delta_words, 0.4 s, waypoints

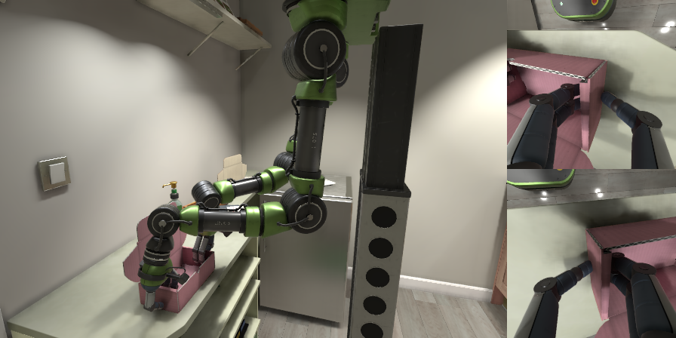R -174 511 867, -21 96 -17, -29 -23 -93, 2, tips 0 -5 141, 12 15 144, -12 14 146. L -241 508 668, 0 92 38, -35 36 -87, 18, tips 0 22 144, 12 -13 144, -12 -12 146. Base. Camera 540, 0 23 97, 100 0 0

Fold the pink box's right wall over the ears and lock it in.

R down 16 near 2 tipaway 7 cw 1 tipright 3 close 2t500517491i500487496m500477490 L left 1 tipaway 0 open 12t500502501i500491502m500491501 B500500500
